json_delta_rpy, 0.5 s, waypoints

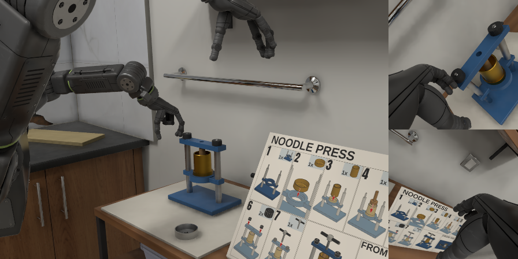R 522 -156 461, 0 0 -100, 100 0 0, 81, tips 13 -10 103, 18 89 104, 3 90 105, -11 90 102, -24 88 86. L 506 345 207, 0 0 -100, -98 -17 0, 49, tips 13 -7 105, 20 -71 105, 6 -67 105, -9 -34 55, -18 -33 50. Base. Camera 191 -936 515, 29 93 -22, 95 -30 -4

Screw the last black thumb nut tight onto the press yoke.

{"right": {"position": {"x": 0.7, "y": -0.2, "z": -0.4}}, "left": {"position": {"x": 31.0, "y": -26.0, "z": -0.6}, "rotation": {"roll": 0.2, "pitch": 0.1, "yaw": 0.1}, "grip": 0.63, "thumb": {"thumb_x": -0.4, "thumb_y": -0.7, "thumb_z": 0.0}, "index": {"index_x": -0.2, "index_y": 0.5, "index_z": 0.1}, "middle": {"middle_x": -1.0, "middle_y": -4.0, "middle_z": 0.0}, "ring": {"ring_x": 0.0, "ring_y": 0.0, "ring_z": 0.1}, "little": {"little_x": 0.2, "little_y": 0.0, "little_z": 0.0}}, "base": {"forward": 0.1, "left": 0.1, "turn_left": 0.0}}
